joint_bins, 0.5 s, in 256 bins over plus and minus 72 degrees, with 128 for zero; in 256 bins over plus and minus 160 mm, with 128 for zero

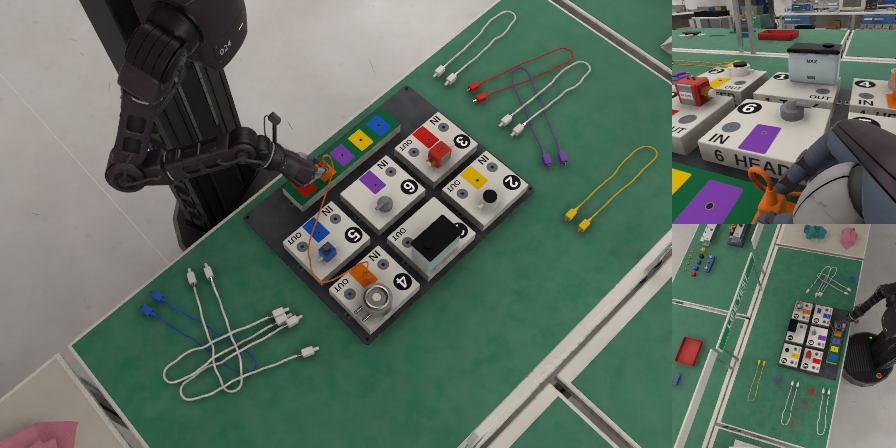R joints -21 29 -22 134 2 -49 74, 352 -72 68, 25 63 -74, 94 -34 3, 4, tips 14 27 105, 14 50 105, 6 38 53, -9 36 47, -19 36 43. Torso joints 734. Base. Camera 836 -773 1486, -24 37 -90, 89 46 -5

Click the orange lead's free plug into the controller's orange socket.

127 127 128 123 127 134 127 0 128 128 128 129 126 127 128 128 128 128 128 128 128 128 128 128 128 128 128
